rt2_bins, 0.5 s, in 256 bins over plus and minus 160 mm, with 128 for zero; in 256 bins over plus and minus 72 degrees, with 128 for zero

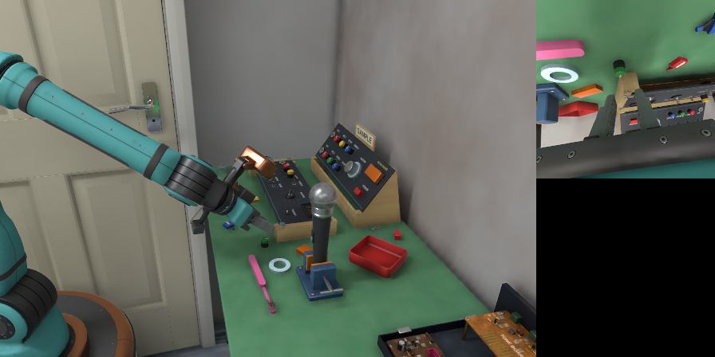R 661 77 61, 61 41 -68, -56 83 0, 28. Camera 730 -729 571, -7 90 -44, 100 7 -1

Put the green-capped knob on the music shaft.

0 128 129 127 128 128 128 190
